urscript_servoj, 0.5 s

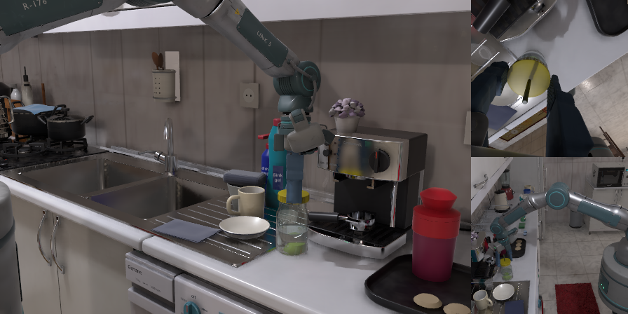R joints 13 63 62 -7 60 -136, 698 -183 138, -11 -8 -99, -80 -59 13, 68. Torso joints 379. Camera -115 -745 439, 73 65 -21, 67 -74 0
servoj([0.2317, 1.1045, 1.0796, -0.1174, 1.0455, -2.3759])
rq_move(62)
set_torso([0.379])

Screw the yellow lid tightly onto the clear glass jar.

servoj([0.2301, 1.1360, 1.0695, -0.1261, 1.0303, -2.3680])
rq_move(108)
